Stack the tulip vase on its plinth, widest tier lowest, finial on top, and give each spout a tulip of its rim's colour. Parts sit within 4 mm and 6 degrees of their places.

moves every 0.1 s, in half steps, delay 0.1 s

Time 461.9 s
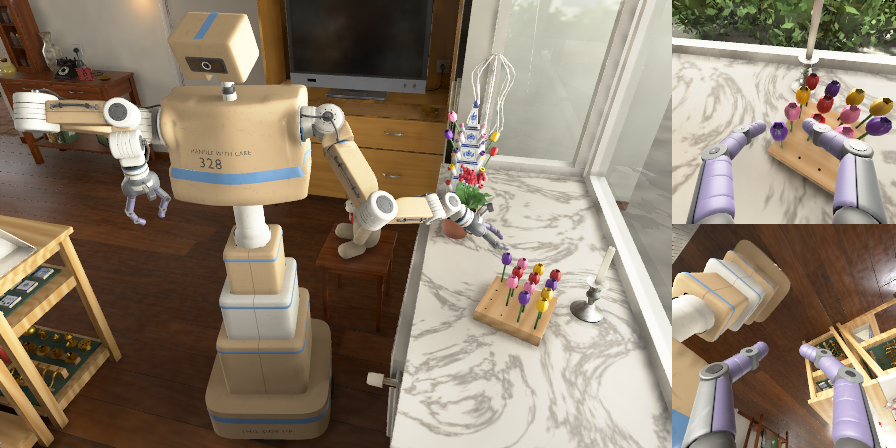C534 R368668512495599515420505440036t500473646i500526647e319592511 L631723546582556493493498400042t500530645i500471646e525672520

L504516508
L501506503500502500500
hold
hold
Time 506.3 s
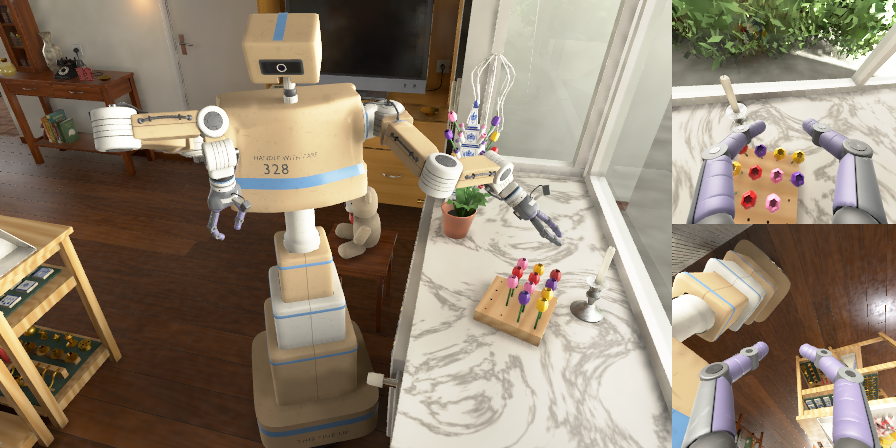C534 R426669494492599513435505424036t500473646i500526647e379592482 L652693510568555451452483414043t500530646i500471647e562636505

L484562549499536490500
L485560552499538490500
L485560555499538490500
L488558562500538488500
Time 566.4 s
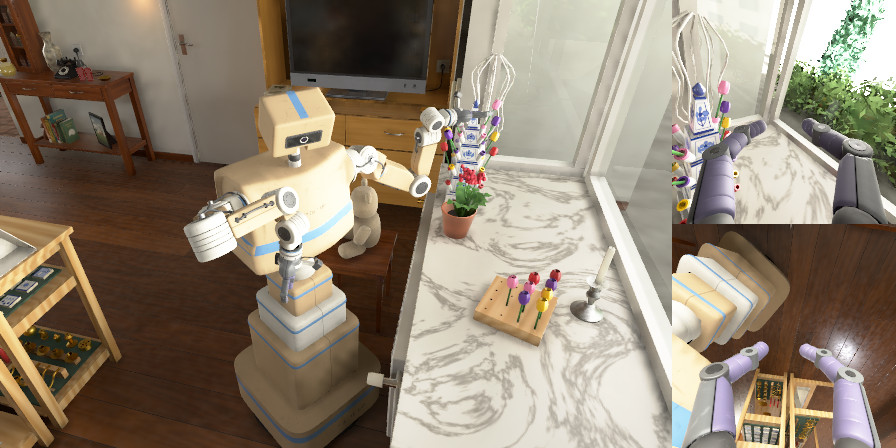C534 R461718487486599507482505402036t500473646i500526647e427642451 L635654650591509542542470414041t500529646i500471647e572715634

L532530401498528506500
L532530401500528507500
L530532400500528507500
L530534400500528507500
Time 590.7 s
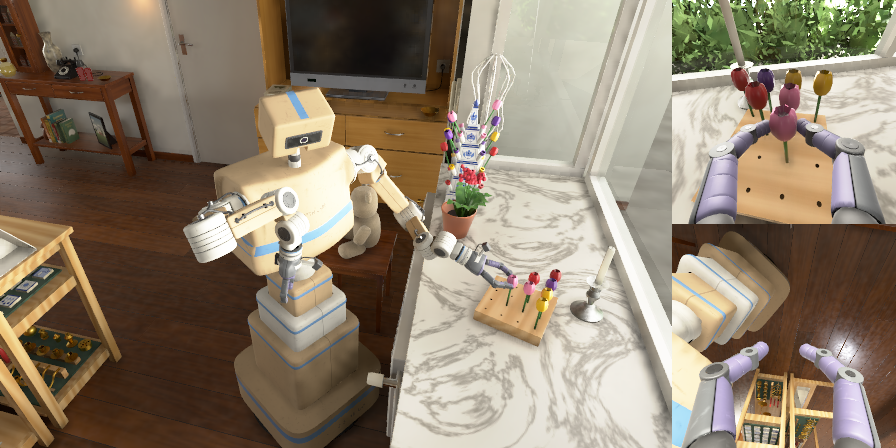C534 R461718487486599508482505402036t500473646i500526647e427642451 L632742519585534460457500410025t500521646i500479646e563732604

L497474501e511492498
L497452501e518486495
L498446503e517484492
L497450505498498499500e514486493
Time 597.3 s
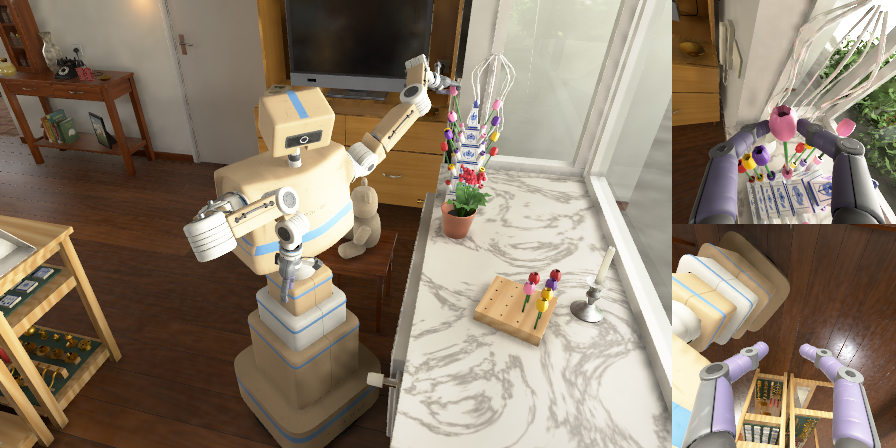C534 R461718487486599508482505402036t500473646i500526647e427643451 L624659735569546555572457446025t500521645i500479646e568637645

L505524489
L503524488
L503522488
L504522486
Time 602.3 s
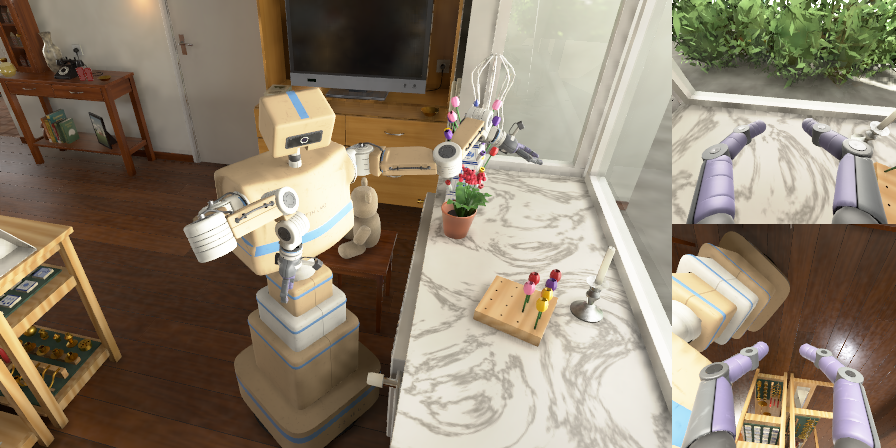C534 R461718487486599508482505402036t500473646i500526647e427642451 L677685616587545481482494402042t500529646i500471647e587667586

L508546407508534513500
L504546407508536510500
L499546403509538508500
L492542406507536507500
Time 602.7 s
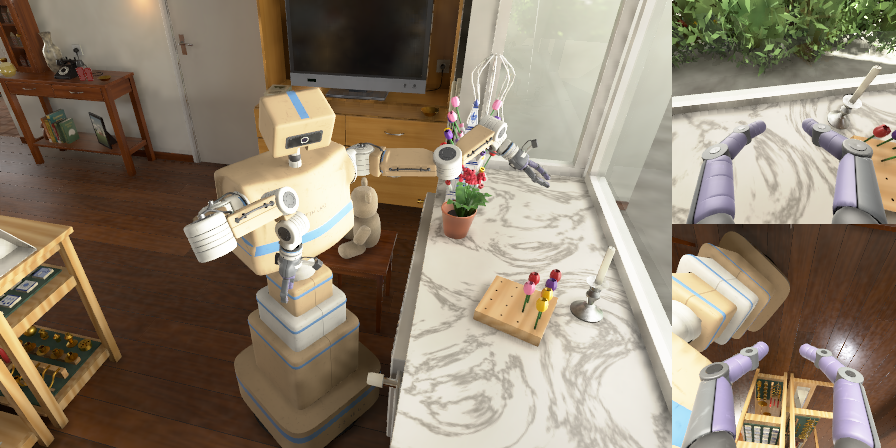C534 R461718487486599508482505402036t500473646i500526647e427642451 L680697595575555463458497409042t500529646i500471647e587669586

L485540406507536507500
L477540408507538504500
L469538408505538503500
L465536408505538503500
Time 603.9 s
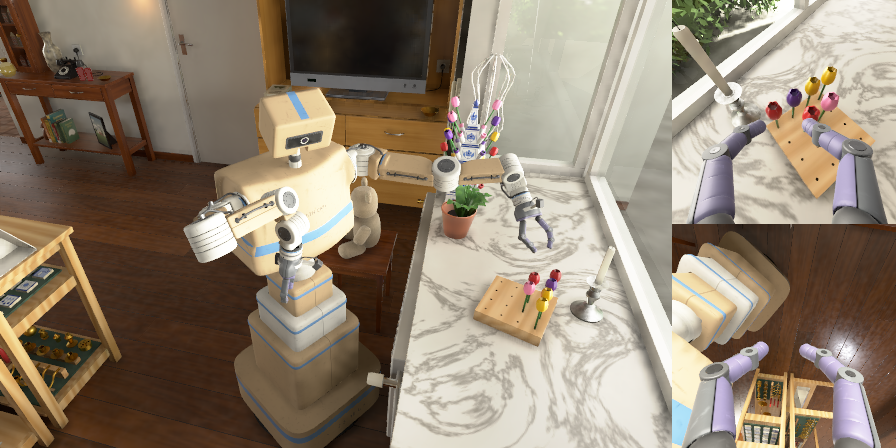C534 R461718487486599508482505402036t500473646i500526647e427642451 L658723536525564427405501469042t500529646i500471647e585676579

L468520462498516499500
L479516477500510500500
L486508488
L492500497
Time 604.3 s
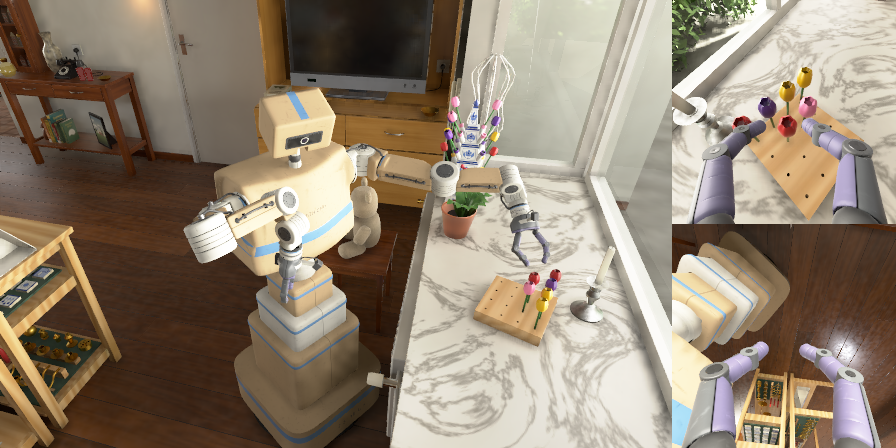C534 R461718487486599508482505402036t500473646i500526647e427642451 L651728527515563424402501481042t500529646i500471647e584679576

hold
hold
L494496501
hold
hold
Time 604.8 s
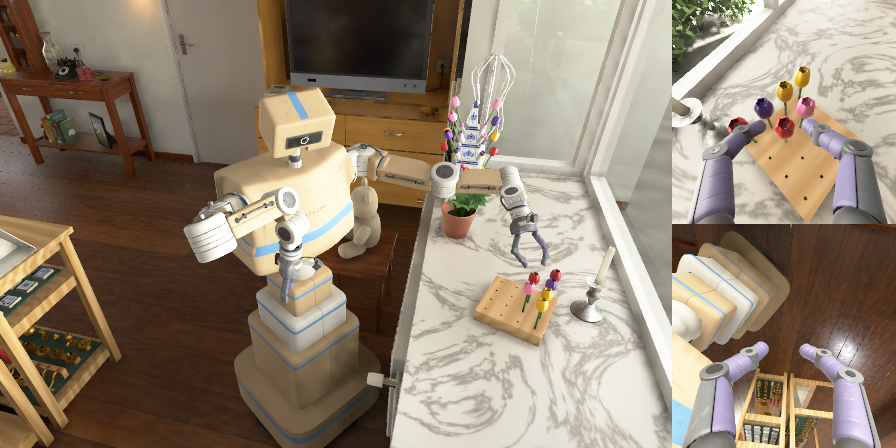C534 R461718487486599508482505402036t500473646i500526647e427642451 L651728526515564424402501481042t500529646i500471647e583679575

hold
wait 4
L498516496500502500500
L500534493
L499542490
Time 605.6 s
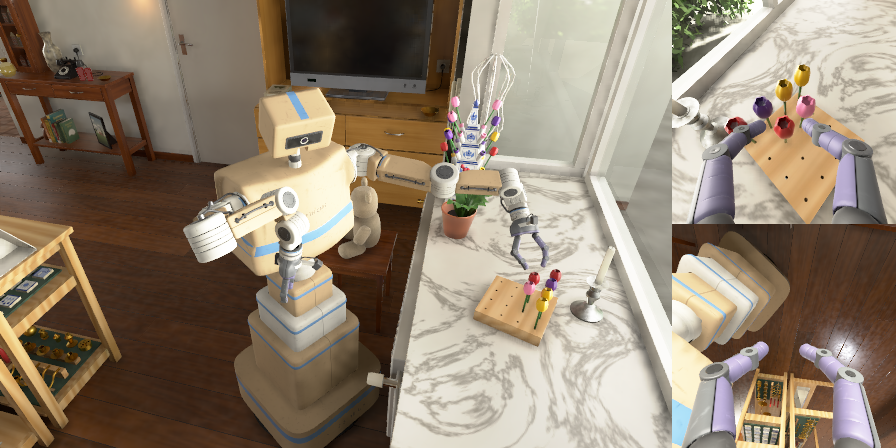C534 R461718487486599508482505402036t500473646i500526647e427642451 L651731526514564424402501482042t500529646i500471647e583680576

L499538490
L498532489
L497526493
L497512498
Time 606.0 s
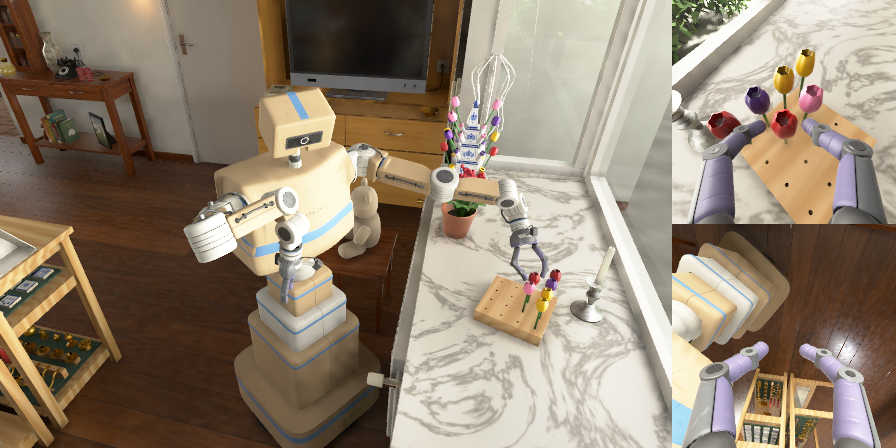C534 R461718487486599508482505402036t500473646i500526647e427642451 L652740523514564424402500482042t500529646i500471647e583684577

L496502499
hold
hold
Lt500496500i500505500
hold
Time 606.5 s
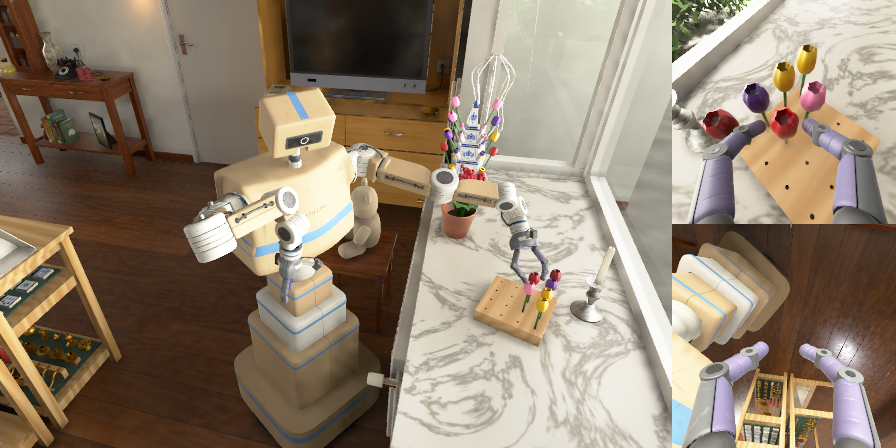C534 R461718487486599508482505402036t500473646i500526647e427642451 L652741523514564424402501482042t500529646i500471647e583686577

Lt500496500i500505500
Lt500496500i500505500
Lt500496500i500505500
Lt500496500i500505500
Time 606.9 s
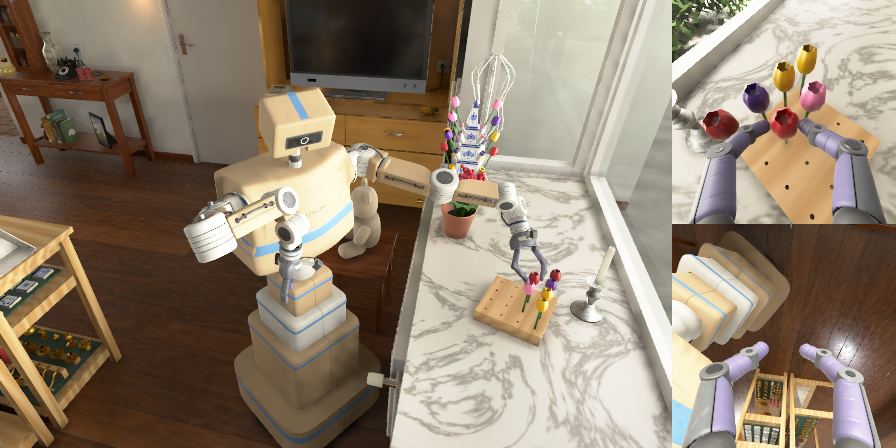C534 R461718487486599508482505402036t500473646i500526647e427642451 L652741523514564424402501482030t500524646i500477647e583686577

Lt500501500i500501500
Lt500496499i500507498
Lt500492497i500513495
Lt500488496i500516494
hold
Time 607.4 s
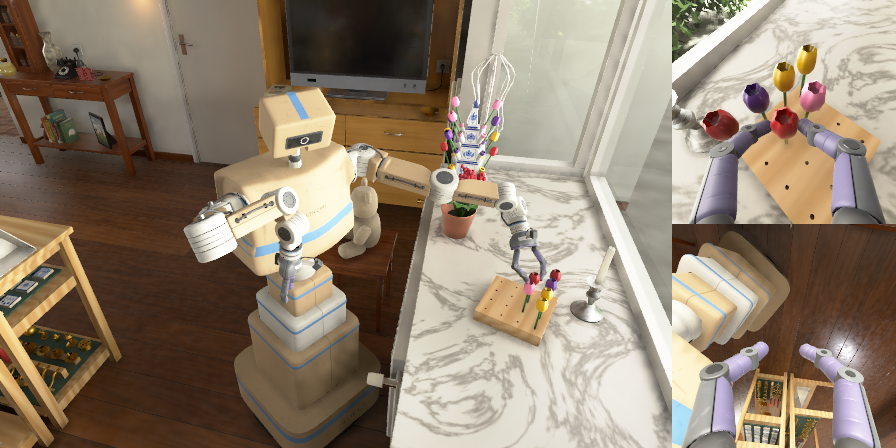C534 R461718487486599508482505402036t500473646i500526647e427642451 L652741523514564424402501482027t500523646i500480646e583686577

Li500515495
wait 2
L494474501
L494452501
L494444501
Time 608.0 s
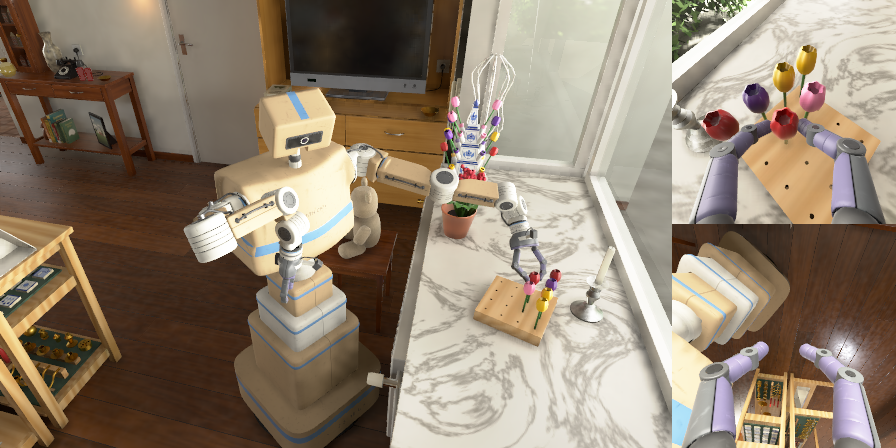C534 R461718487486599508482505402036t500473646i500526647e427642451 L652740523514564424402500482025t500522645i500480646e583685577

L495448504
L498458518501498503500
L501466534501494506500
L508472558502488508500
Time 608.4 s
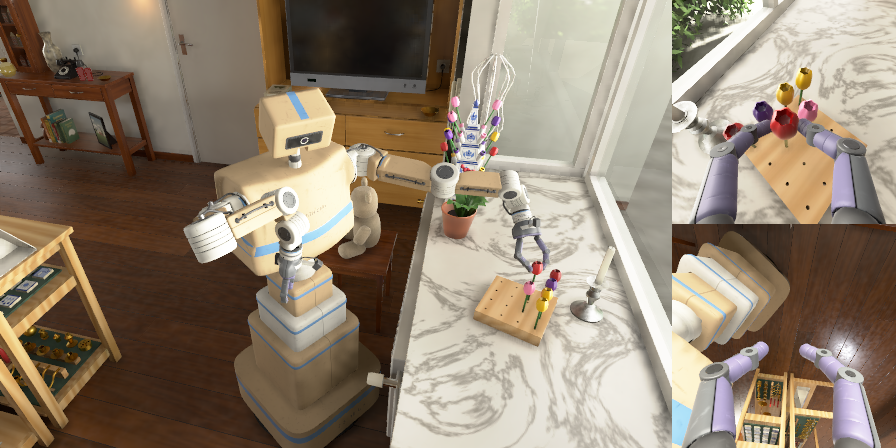C534 R461718487486599508482505402036t500473646i500526647e427642451 L652730524515564424402500481025t500522645i500480646e584679576

L513476578503484509500
L518478593504480512500
L521480600504478512500
L523480606502476511500
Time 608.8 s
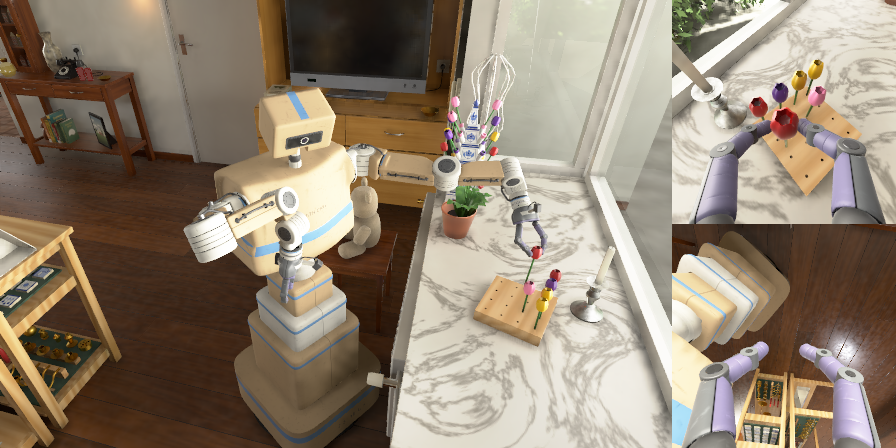C534 R461718487486599508482505402036t500473646i500526647e427642451 L656725539518566427405494470025t500522645i500480646e586676583

L525480605502474508500
L527480601501474506500
L528480602502474504500
L530480604502474501500
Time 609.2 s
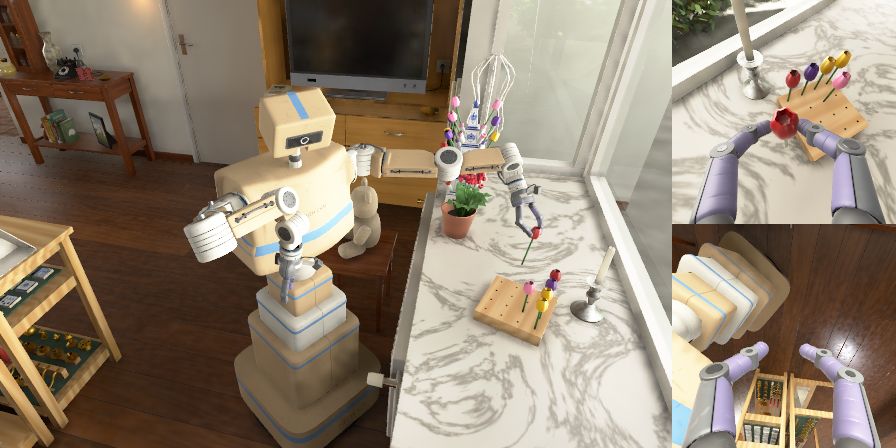C534 R461718487486599508482505402036t500473646i500526647e427642451 L662722561527568432413488453025t500522645i500480646e589673594

L532478600503472499500
L532478600501472498500e503488547
L533478603502472497500e501490546
L529478601503472495500e501492539
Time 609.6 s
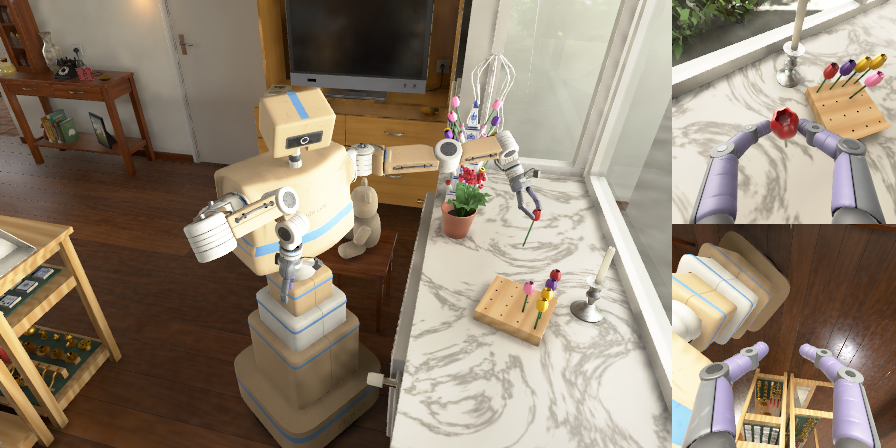C534 R461718487486599508482505402036t500473646i500526647e427642451 L670718583539569440424488436025t500522645i500480646e590670604

L528478602506470494500
L526478603509470494500
L521480602512472493500
L515480605516472494500
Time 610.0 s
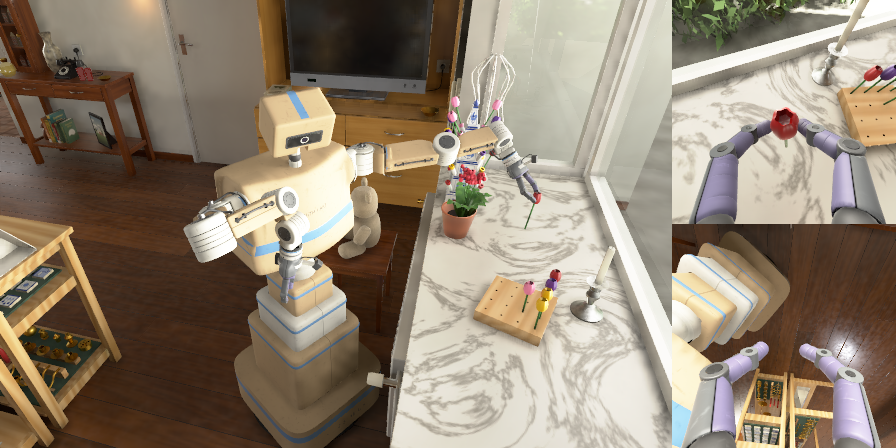C534 R461718487486599508482505402036t500473646i500526647e427642451 L677715605553570452438493422025t500522645i500480646e590669612

L508482604519472493500
L498484604524474497500
L490486603526476500500
L478488603528478504500
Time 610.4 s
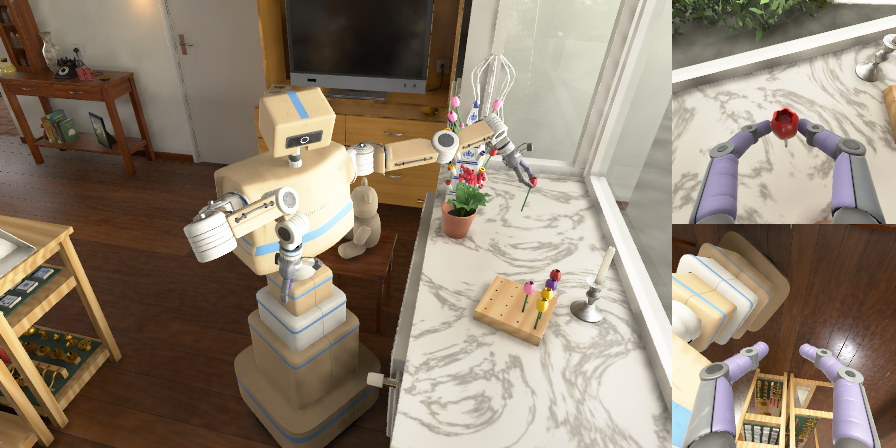C534 R461718487486599508482505402036t500473646i500526647e427642451 L680712628563573473455506411025t500522645i500480646e590669616

L468492603531480508500
L460496598529484514500
L453500596528486519500
L452506581524488518500
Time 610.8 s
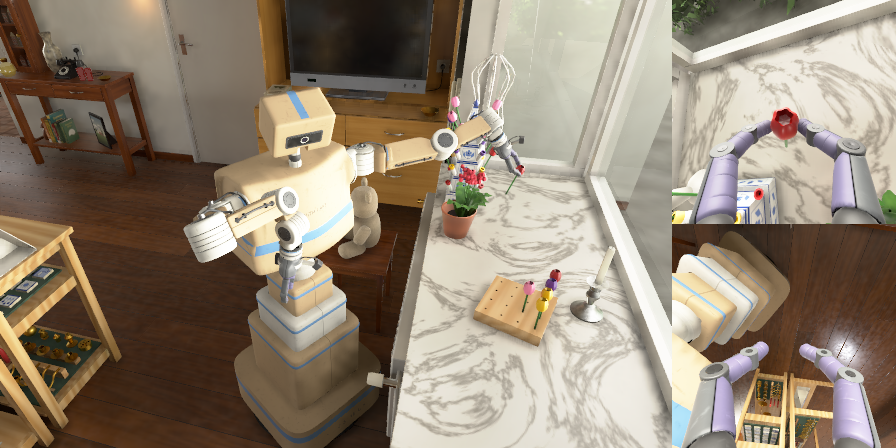C534 R461718487486599508482505402036t500473646i500526647e427643451 L675711651561580498466523409025t500522645i500480646e589668620

L456510567519492515500
L465512546511496512500
L474510528506498509500
L483506515
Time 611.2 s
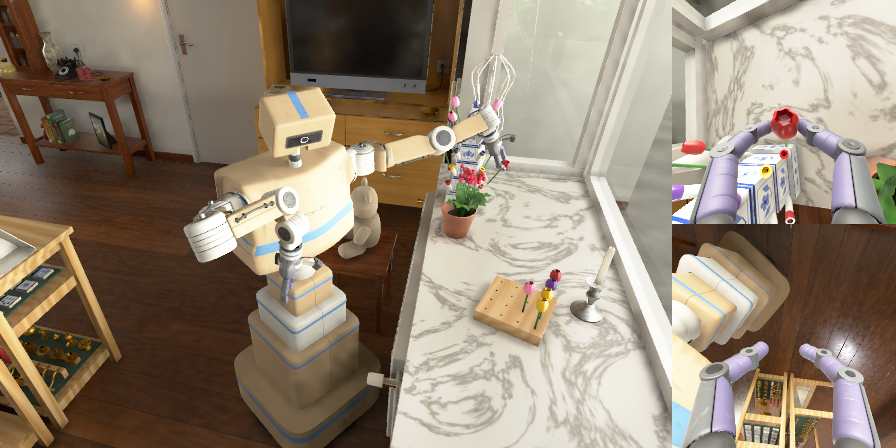C534 R461718487486599508482505402036t500473646i500526647e427643451 L666713666551585512469532410025t500522645i500480646e588667626

L491502506
hold
hold
L496496499
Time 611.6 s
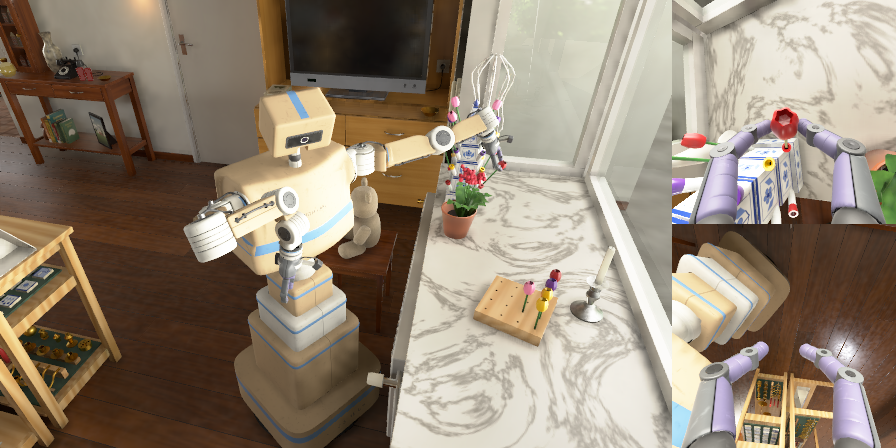C534 R461718487486599508482505402036t500473646i500526647e427643451 L664715668549586513468532411025t500522645i500480646e587668627

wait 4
L497496498
hold
hold
hold
L495508504502500501500
L493518507
L490524512
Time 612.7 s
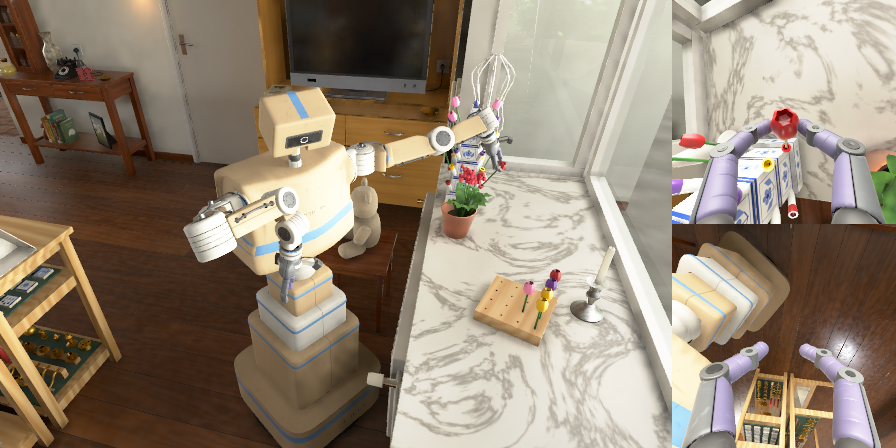C534 R461718487486599508482505402036t500473646i500526647e427643451 L664717668549586514468532411025t500522645i500480646e588668627

L487522513
L484522513499500497500
L482522512
L483520511499500497500
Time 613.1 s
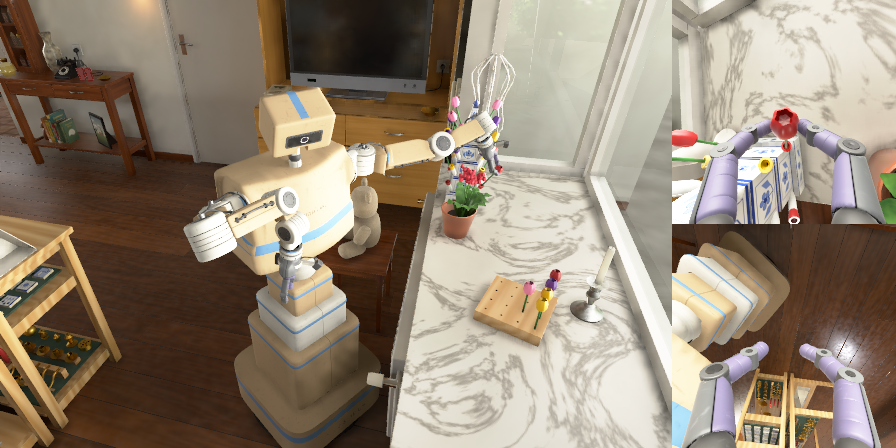C534 R461718487486599508482505402036t500473646i500526647e427643451 L662722671550586514469533411025t500522645i500480646e588673626

L486518510499502497500
L491510506
hold
hold
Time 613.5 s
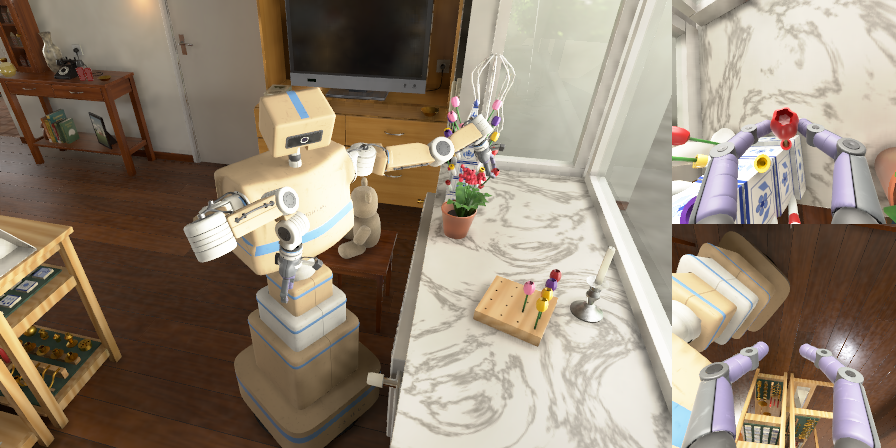C534 R461718487486599508482505402036t500473646i500526647e427643451 L661726673551585513468533411025t500522645i500480646e588678626

Lt500491498i500511497
Lt500497499i500504499
Lt500501500i500499500
Lt500503500i500497500
Lt500505500i500495500
Lt500507500i500492500
Lt500504500i500494500
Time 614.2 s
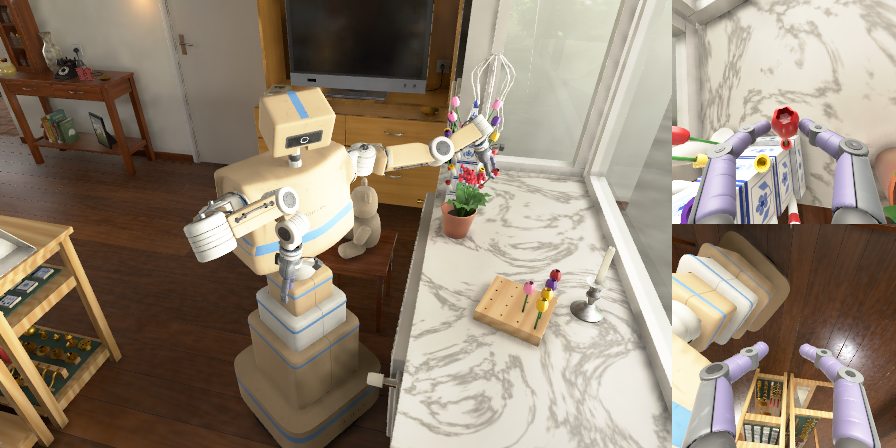C534 R461718487486599508482505402036t500473646i500526647e427643451 L661726673551585513468533411034t500526646i500476646e588678626

L496496499
hold
hold
L493476493
L492454487
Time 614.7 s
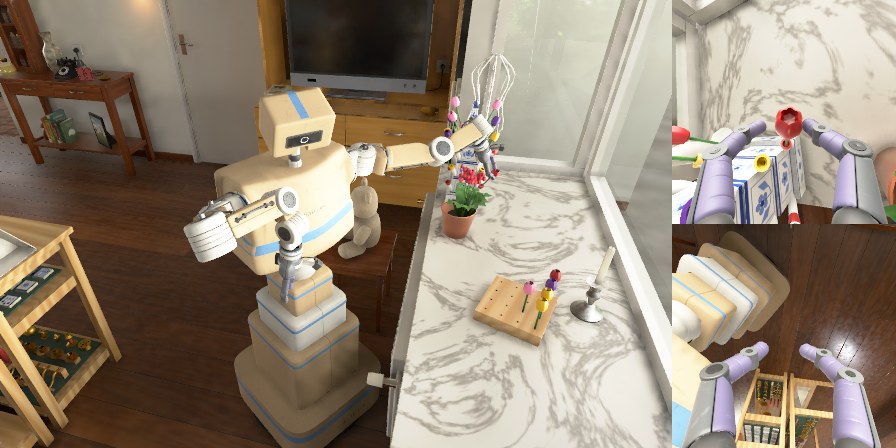C534 R461718487486599508482505402036t500473646i500526647e427643451 L661726673551585513468533411042t500529646i500471646e588678626

L493450486
L498458484499500497500
L518466480498504492500
L536468474497508486500
